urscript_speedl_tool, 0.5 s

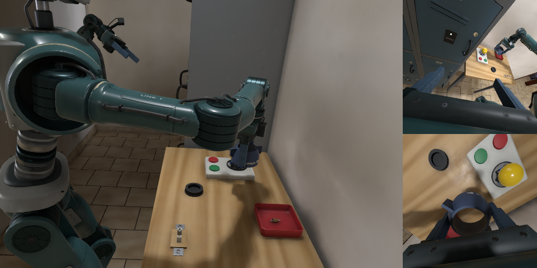R 163 395 769, 0 100 0, 37 0 93, 81. L -274 195 1193, 78 55 -28, -13 -29 -95, 110. Base. Camera 1386, 3 40 92, 100 -7 0

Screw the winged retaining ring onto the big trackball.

speedl(in_tool([0.057, 0.155, 0.001, 0.01, -0.01, -1.66]), a=5) # right
rq_move(91) # right
speedl(in_tool([0.000, 0.000, 0.000, 0.00, 0.00, 0.00]), a=5) # left
rq_move(0) # left
set_base([0.000, 0.000, 0.000])
